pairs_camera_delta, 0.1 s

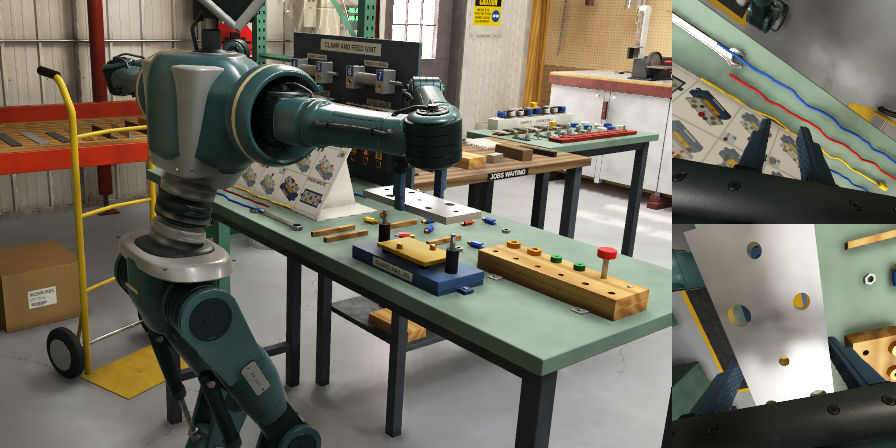R 164 -46 1474, -2 96 27, 81 -14 57, 92. L -259 -233 1950, -3 96 28, -83 -18 52, 31. Base. Camera 506, 3 -96 -28

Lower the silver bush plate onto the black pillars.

R: position x=+0 y=+6 z=-2 grip=-10 | L: position x=+0 y=+0 z=+0 | base forward=+0 left=+0 turn_left=+0.0
